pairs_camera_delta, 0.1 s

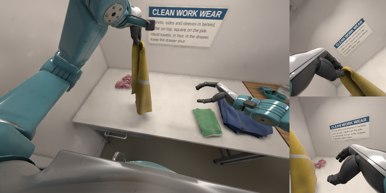R 270 -13 477, -78 16 60, 17 -87 46, 60, tips 15 9 124, 21 84 125, 4 84 126. L -29 -223 378, 7 26 96, -16 96 -25, 0, tips 16 -34 125, 22 -49 125, 5 -49 126. Base. Head 10 50. Camera 1532, 0 -64 -77

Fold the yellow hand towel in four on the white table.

R: position x=+0 y=+0 z=+0 grip=+1 thumb thumb_x=+0 thumb_y=+0 thumb_z=+0 index index_x=+0 index_y=-1 index_z=+0 middle middle_x=+0 middle_y=+0 middle_z=+0 | L: position x=+0 y=+0 z=-1 rotation rx=+0.1 ry=+0.0 rz=+0.0 grip=-1 thumb thumb_x=+4 thumb_y=-39 thumb_z=-19 index index_x=-4 index_y=+26 index_z=-14 middle middle_x=+0 middle_y=+15 middle_z=-8
